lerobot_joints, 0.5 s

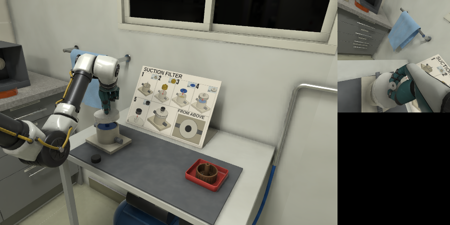R joints 33 10 94 25 -93 -19, 572 -242 166, 0 0 -100, 90 43 0, 16, tips 15 31 124, 24 62 126, 6 61 125, -10 42 56, -22 42 51. Torso joints 456. Base. Camera -234 -650 568, 89 17 -42, 20 -98 4
{"j1.pos": 33.4, "j2.pos": 9.8, "j3.pos": 94.4, "j4.pos": 25.0, "j5.pos": -93.2, "j6.pos": -19.5, "grip.pos": 16, "thumb_x.pos": 14.9, "thumb_y.pos": 31.1, "thumb_z.pos": 123.7, "index_x.pos": 23.6, "index_y.pos": 62.3, "index_z.pos": 125.7, "middle_x.pos": 5.6, "middle_y.pos": 61.1, "middle_z.pos": 124.8, "ring_x.pos": -9.9, "ring_y.pos": 42.1, "ring_z.pos": 56.1, "little_x.pos": -22.0, "little_y.pos": 42.2, "little_z.pos": 50.7, "t1.pos": 456.2, "forward.pos": 0.0, "left.pos": 0.0, "turn_left.pos": 0.0}

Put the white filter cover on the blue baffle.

{"j1.pos": 32.6, "j2.pos": 11.5, "j3.pos": 93.7, "j4.pos": 29.1, "j5.pos": -91.2, "j6.pos": -18.3, "grip.pos": 1, "thumb_x.pos": 16.0, "thumb_y.pos": 43.1, "thumb_z.pos": 120.4, "index_x.pos": 22.4, "index_y.pos": 55.0, "index_z.pos": 123.5, "middle_x.pos": 5.9, "middle_y.pos": 56.0, "middle_z.pos": 122.6, "ring_x.pos": -10.0, "ring_y.pos": 42.3, "ring_z.pos": 56.0, "little_x.pos": -21.5, "little_y.pos": 41.8, "little_z.pos": 51.0, "t1.pos": 456.2, "forward.pos": 0.0, "left.pos": 0.0, "turn_left.pos": 0.0}
